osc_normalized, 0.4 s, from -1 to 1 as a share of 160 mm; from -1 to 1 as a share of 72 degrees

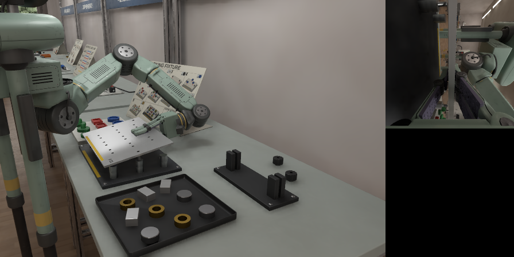R 453 -117 942, -96 25 -12, -12 3 99, 6. Base. Camera -142 -1000 1305, 66 68 -31, 72 -70 0

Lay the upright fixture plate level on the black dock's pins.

[0.001, -0.001, -0.049, -0.001, 0.003, -0.001, 1.00, 0.000, 0.000, 0.000]
